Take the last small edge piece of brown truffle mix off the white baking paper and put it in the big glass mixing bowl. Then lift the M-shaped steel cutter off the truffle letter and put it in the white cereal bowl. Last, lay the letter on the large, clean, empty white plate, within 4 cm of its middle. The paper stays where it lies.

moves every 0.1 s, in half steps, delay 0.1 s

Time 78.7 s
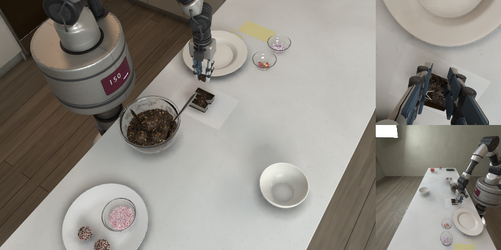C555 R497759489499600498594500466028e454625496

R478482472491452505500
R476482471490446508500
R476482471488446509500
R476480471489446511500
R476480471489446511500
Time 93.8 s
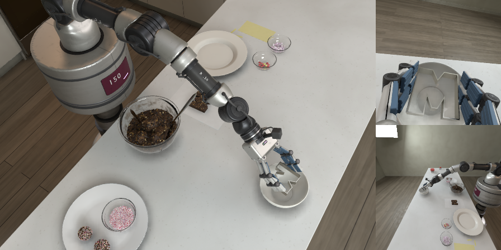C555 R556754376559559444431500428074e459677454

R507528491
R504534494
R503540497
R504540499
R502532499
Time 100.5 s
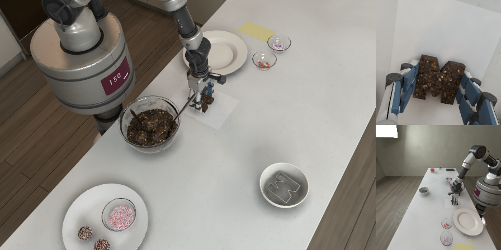C555 R493778471500600500446500416069e461639482

hold
R500496500
R500488500
R500474500
R500460500
R500452500
R500452500
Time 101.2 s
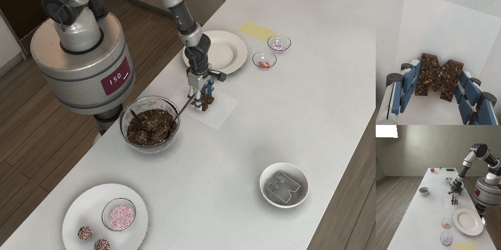C555 R494773471500600500446500416069e459635483

R500468500
hold
hold
R500502500500500500503
hold
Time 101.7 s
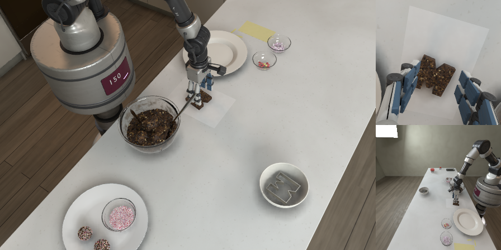C555 R493766471500600500446500416069e455630484

hold
hold
hold
R502496510500498500500
R506494521500494500500
R510488543500490500500
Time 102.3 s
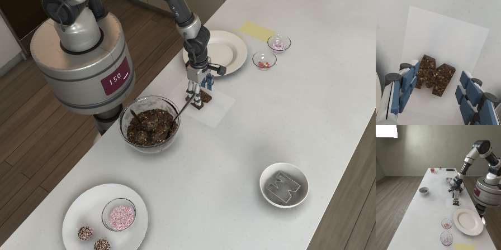C555 R493766471500600500446500416072e455630484

R516484563500486500500
R520484584500482500500
R525488598501478502500
R528494609501476502500
R530498615500476500500
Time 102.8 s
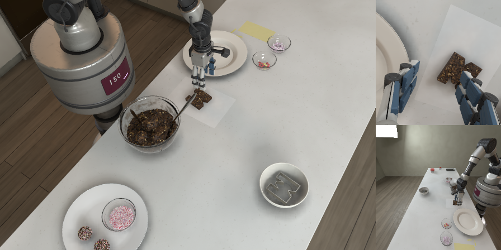C555 R498763489500600500458500409072e456628496

R529502618502476499500
R528506616502476499500
R527514608502478499500
R527524601502480499500
R522534584502484499500
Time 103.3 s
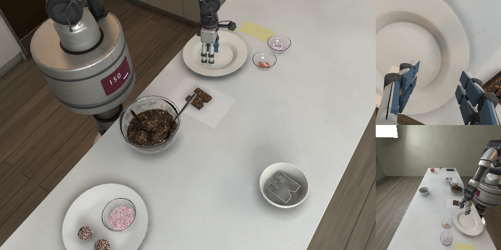C555 R505764519500600499478499402072e459631514

R516542563502488499500
R509544535
R505540517502498499500
R502530506
R501518502
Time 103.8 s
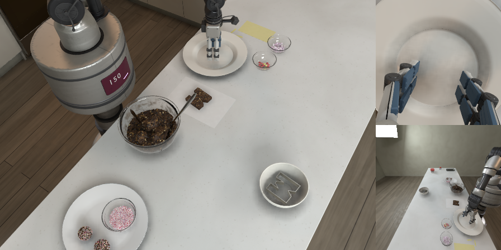C555 R508773533500600500487500401072e464641523

R500508500
hold
hold
R499492496500500500516
R498480490499502498500
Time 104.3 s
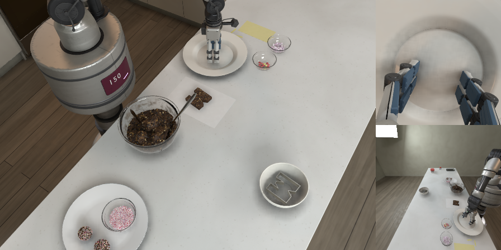C555 R508776533500600500487500401072e465643523

R495462481501506497500
R490450468501510497520
R485450446501516497500
R477458425500522500500
R471472404499530503500
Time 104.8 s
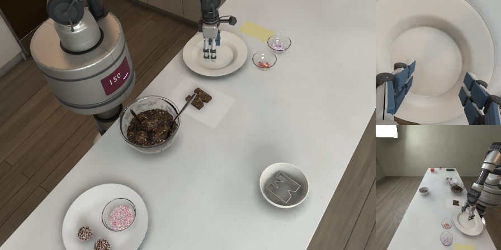C555 R506767527502600501480501402084e460634518

R469484392499534503500
R466492386500534504500
R465494389500536504500
R466496391499536503500
R467500395498534501500
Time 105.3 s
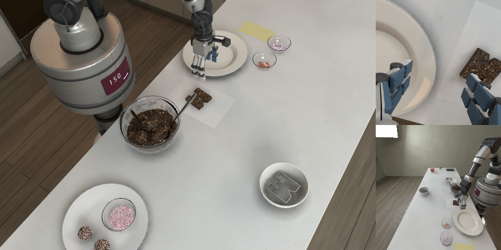C555 R499762500500600501453501412092e457627502

R473500403498532501500
R476502417498528501500
R483502440498520501500
R487502462498514501500
R495500481
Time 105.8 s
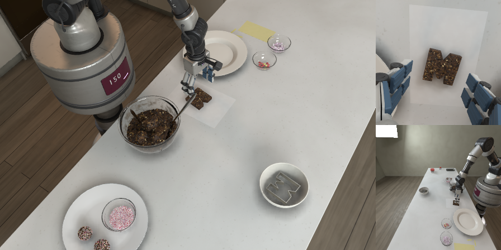C555 R491762476500600501431501428092e453626487

hold
hold
hold
R501512502500500500492
R499526503
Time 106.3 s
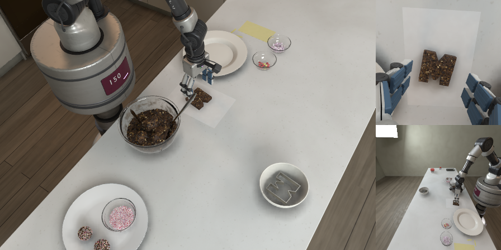C555 R491762474500600500430500429092e453626486

R500542504
R501552504
R500552504500498500500
R499546503
R500532500
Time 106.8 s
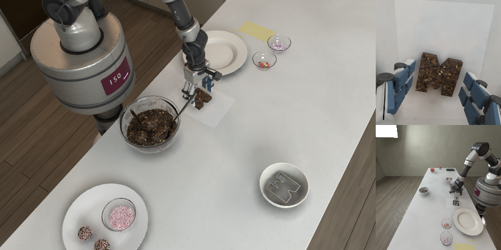C555 R491774475499600500430500429084e458634485

R500518500
R500506500
hold
hold
R500500500500500500469
hold
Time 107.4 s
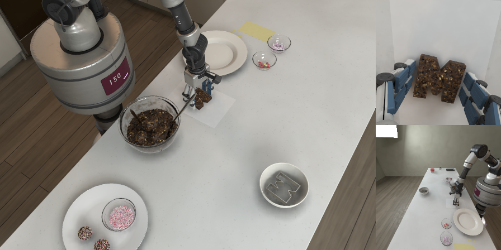C555 R491777475500600500430500428084e460637484

hold
hold
hold
hold
hold
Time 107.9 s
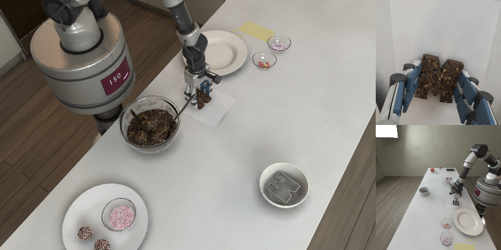C555 R491777475500600500430500428059e460637484

hold
hold
hold
R500498500
R500490500500500500495
R500476500
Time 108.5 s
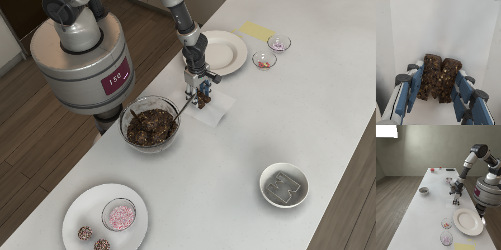C555 R491776475500600500430500428053e460637484

R500462500
R500450500
R500450500
R500468500
hold
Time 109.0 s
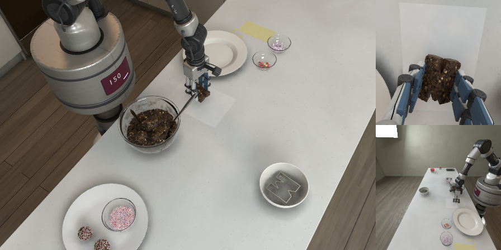C555 R491766475500600500430500428049e455630486

R500500500
hold
hold
R502496512500498500496
R508490527500494500500
R516484552500486500500
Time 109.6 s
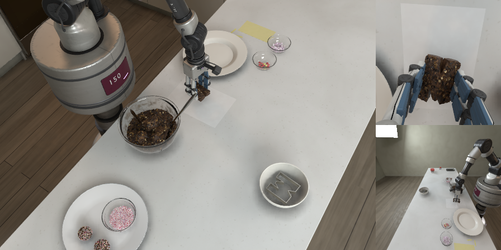C555 R491765476500600500430500428048e455629486

R523482575500480500500
R531486597500476500500
R535490611500474500500
R536496621500470500500
R537500623502470499500
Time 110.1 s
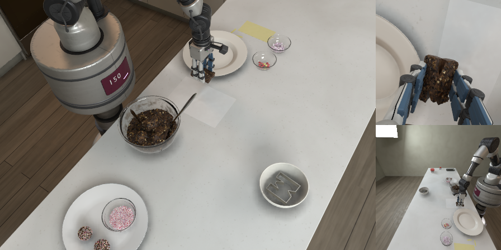C555 R497762496500600500444500417046e456627500

R536510621502472499500
R536520615502474499500
R530532598502478499500
R524542579502484499500
R515548550502490499500
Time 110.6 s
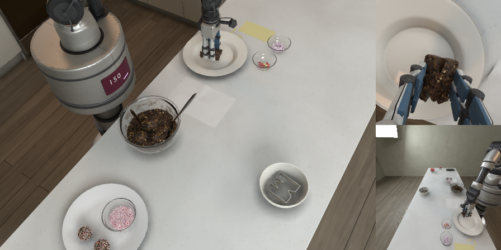C555 R506765526500600499465500406046e460633518

R508544527500494500500
R504534509
R501522502
R502510499502500499500
hold
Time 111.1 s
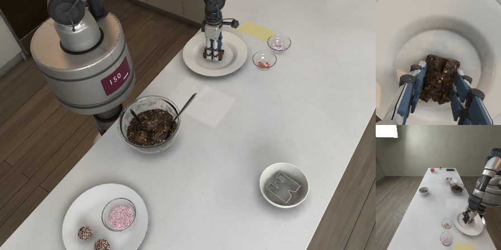C555 R508775534500600499470499405046e464642524

hold
hold
R500504500500500500532
hold
R500502500
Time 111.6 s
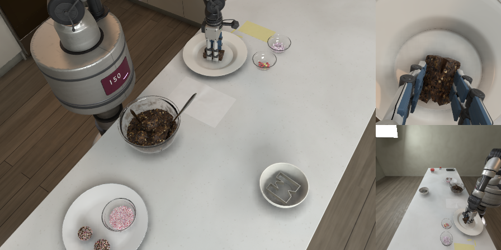C555 R508775533500600500470500404046e465642523

R500500500
hold
hold
hold
hold
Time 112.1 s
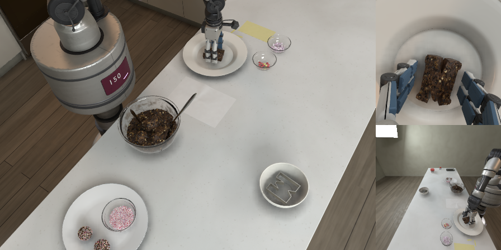C555 R508775533500600500470500404078e465643523

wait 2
R500492500
R500482500
R500462500
R500446500
R500426500
R500414500
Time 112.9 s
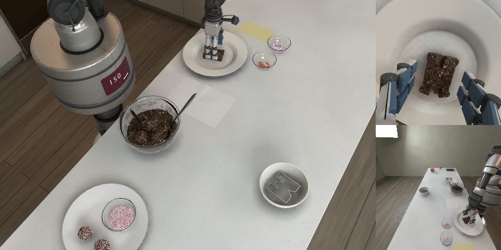C555 R508768533500600500470500404078e462637523

R500408500
R500418500
R500440500
R500460500
R500482500
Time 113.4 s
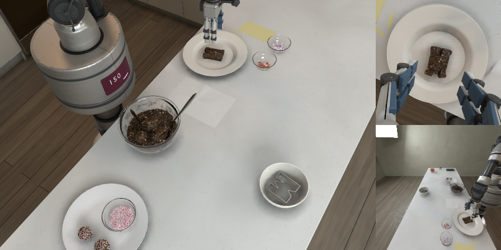C555 R508749533500600500470500404078e453625521

hold
hold
hold
R500500500
hold
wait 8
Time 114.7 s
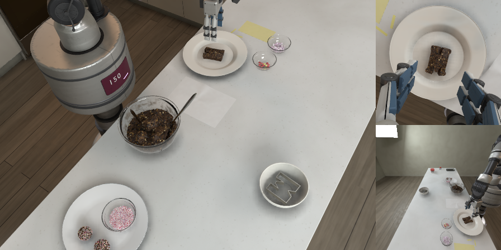C555 R508745533500600500470500404078e452623521

hold
hold
hold
hold
hold
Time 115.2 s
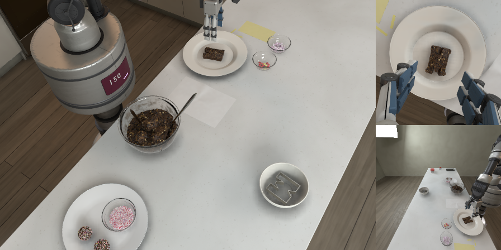C555 R508745533500600500470500404078e452623521

done
